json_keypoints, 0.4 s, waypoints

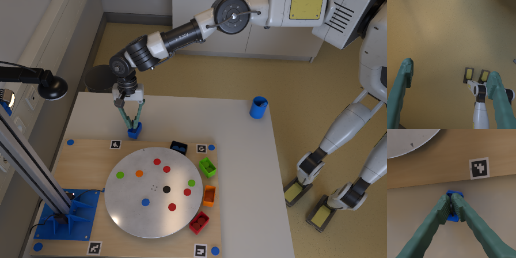R 726 -632 76, 16 18 -97, 75 -66 0, 1. L 525 401 290, 0 0 -100, 0 -100 0, 124. Camera 1047 -36 950, -44 -40 -81, -72 69 5
{"right": {"points": [706.6, -653.7, 192.8, 717.8, -625.0, 76.3, 733.8, -639.2, 76.3]}, "left": {"points": [524.8, 401.3, 409.5, 525.0, 329.3, 289.5, 524.9, 473.3, 289.5]}}

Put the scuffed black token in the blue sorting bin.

{"right": {"points": [707.2, -654.7, 174.1, 713.9, -621.4, 57.6, 740.4, -645.0, 57.8]}, "left": {"points": [524.9, 400.8, 409.8, 525.1, 328.8, 289.8, 525.0, 472.8, 289.9]}}
